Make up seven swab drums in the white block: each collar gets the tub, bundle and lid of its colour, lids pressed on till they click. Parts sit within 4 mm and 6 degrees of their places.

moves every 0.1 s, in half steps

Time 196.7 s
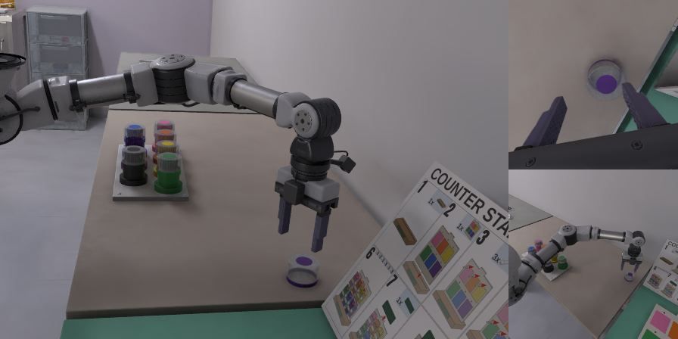C521 R532622469499600501569501428072e464563532

R524534477
R508514495
hold
hold
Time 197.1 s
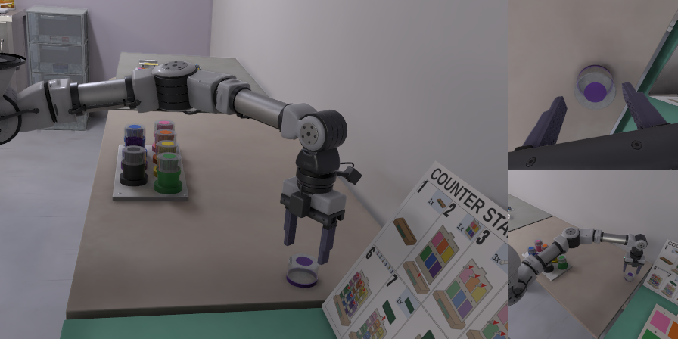C521 R533625467500600500569500427072e466566527

hold
hold
hold
R502500501
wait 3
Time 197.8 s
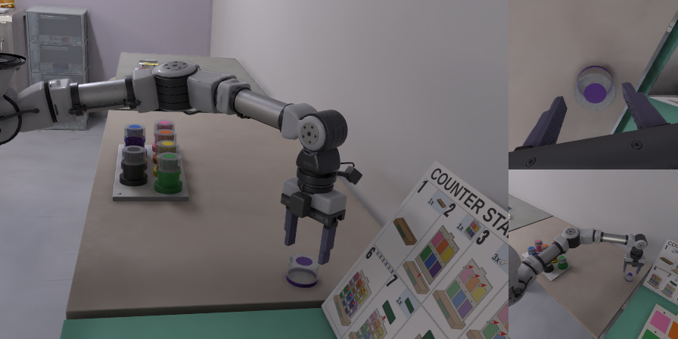C521 R534625467500600500569500427072e466566527

R501528498
R500554496
R500556496
R499536497
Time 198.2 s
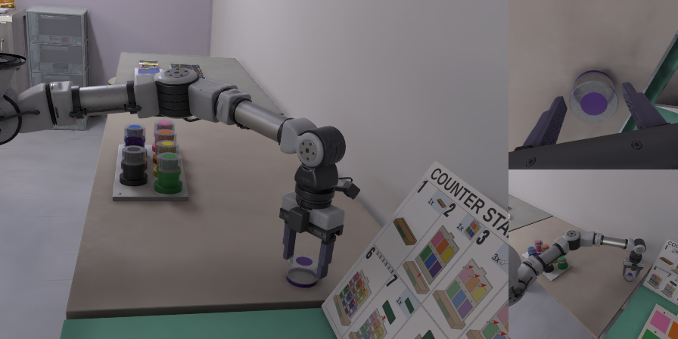C521 R534633467500600500569500428072e466570527

R500518500
hold
hold
R498500499500500500484
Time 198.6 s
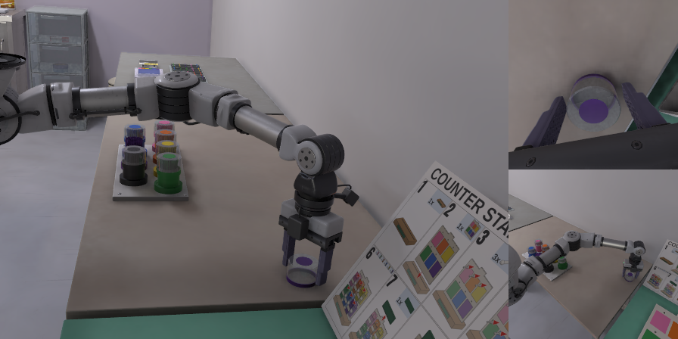C521 R534635467500600500569500428072e467571527

hold
hold
hold
hold
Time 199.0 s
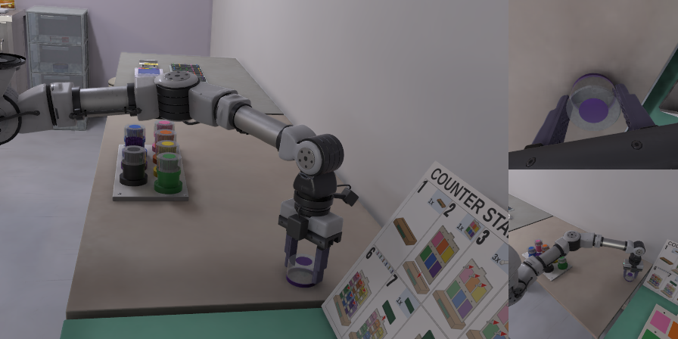C521 R534635467500600500569500428057e466571528

hold
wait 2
R495466507
R487432517
R469416538
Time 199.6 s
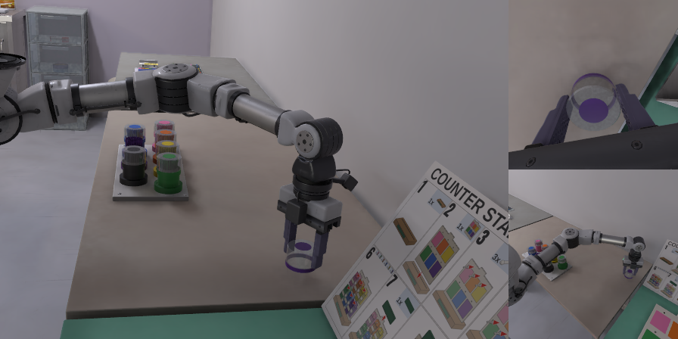C521 R532627469500600500569500428057e465568530

R449426558
R436440574
R430448581
R426458584
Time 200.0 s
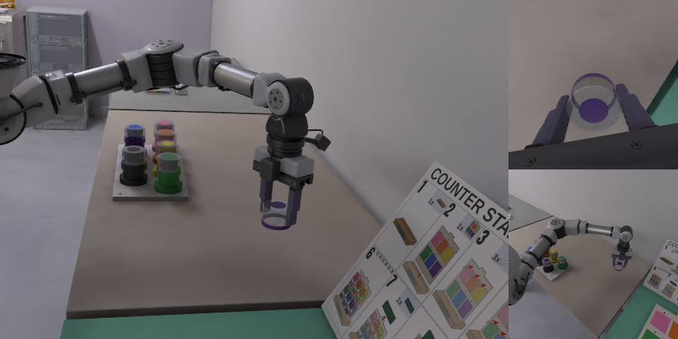C521 R518614484501600500569500428057e457559547

R426464585
R425470587
R424474589e417474585
R422478589
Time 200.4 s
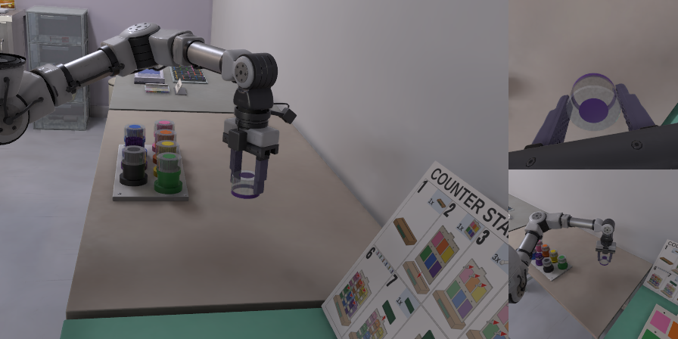C521 R503608503501600500569500428057e441553565

R422480589499500502500
R422484589
R422486590
R422488590
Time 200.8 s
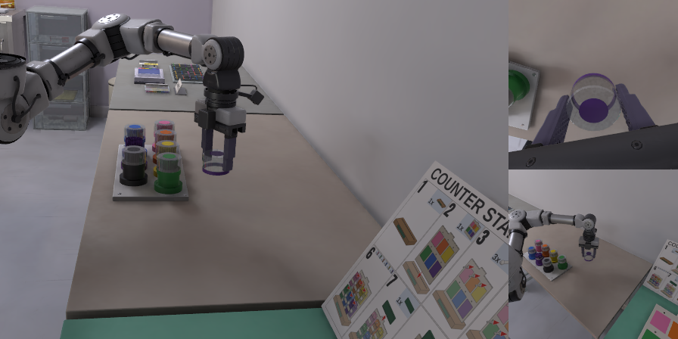C521 R486605521500600500569500428057e422551580

R422490590
R422494590500500500500
R422494590
R422496590
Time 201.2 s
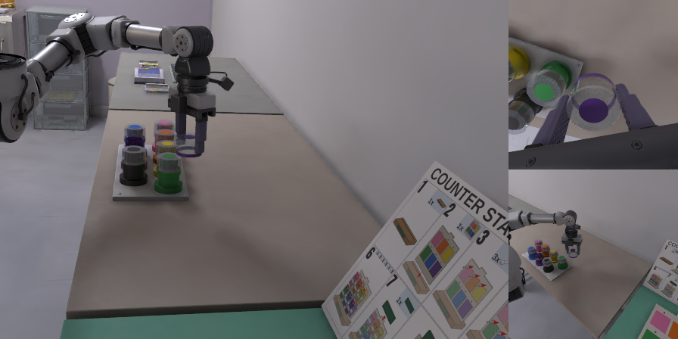C521 R470603540501600500569499427057e398553590

R422498590
R422500589
R422502589e386522507
R422504590e387522499
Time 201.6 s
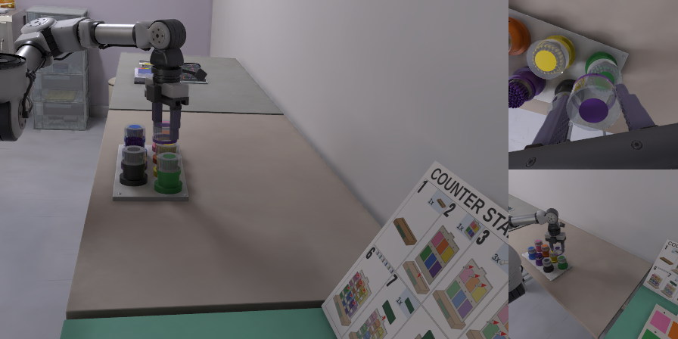C521 R454603558500600500569499427057e374559594

R422504590
R422504589e394508480
R426508585e398492471
R433512577e414500472
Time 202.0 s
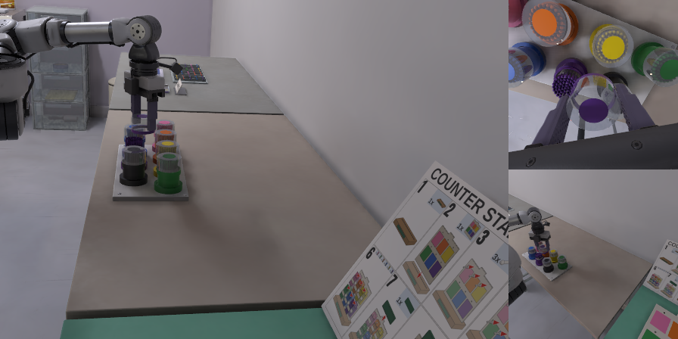C521 R438605577500600500569500427057e351561590

R445516563
R467524537
R489528513
R500520500
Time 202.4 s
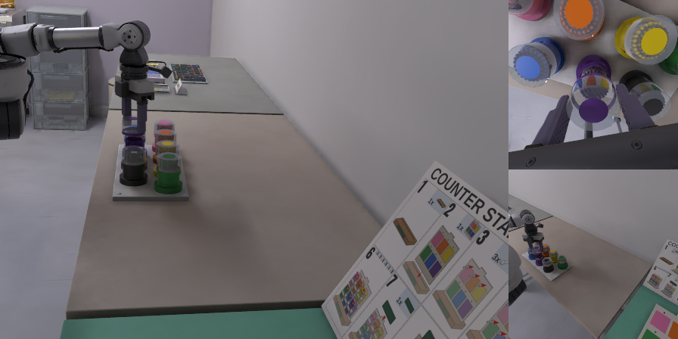C521 R432610583500600500569500427057e342565587

hold
hold
R500500500
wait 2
R502512501
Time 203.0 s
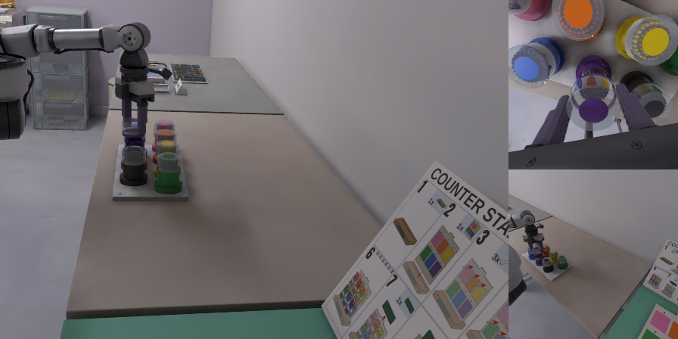C521 R432610583500600500569500427057e342565587

R502526501500502500490
R502540501500514500490
R502544501500524500490
R500536500500506500500
